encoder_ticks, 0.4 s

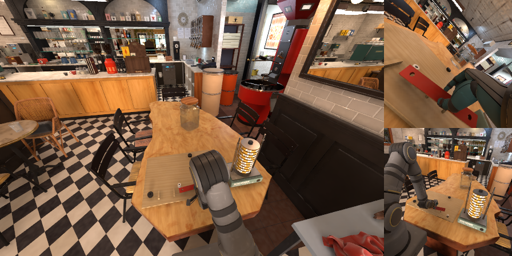R joints -20 37 -14 137 4 -50 10, 474 30 64, 34 -1 -94, 94 -1 34, 10, tips 13 23 104, 14 53 104, 6 37 57. Torso joints 557. Base. Camera 27 142 788, 81 -17 -56, -20 -98 0
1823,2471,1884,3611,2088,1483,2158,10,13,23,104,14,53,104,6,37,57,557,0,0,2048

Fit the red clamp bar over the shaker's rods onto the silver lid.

1865,2150,1807,3672,2011,1791,2118,0,14,30,102,15,47,102,6,37,54,557,0,0,2048
